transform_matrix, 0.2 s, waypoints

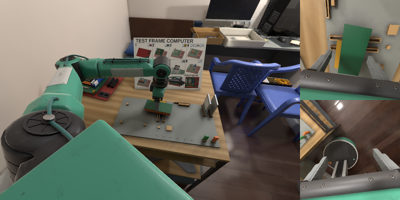R 442 -236 283, 0 0 -100, 0 -100 0, 110. L 490 304 70, 0 0 -100, -91 -42 0, 86. Base. Head 40 47. Camera 115 51 572, 52 44 -73, 64 -77 0
right matrix: 1.000 0.000 -0.002 0.442 0.000 -1.000 0.000 -0.236 -0.002 0.000 -1.000 0.283; gripper: 0.110
left matrix: 0.416 -0.909 0.003 0.490 -0.909 -0.416 0.000 0.304 0.001 -0.002 -1.000 0.070; gripper: 0.086
base: 0.000 0.000 0.000
head: 0.697 0.822

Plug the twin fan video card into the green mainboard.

right matrix: 1.000 0.000 -0.001 0.441 0.000 -1.000 0.000 -0.236 -0.001 0.000 -1.000 0.283
left matrix: 0.416 -0.909 0.003 0.490 -0.909 -0.416 0.000 0.304 0.002 -0.002 -1.000 0.063
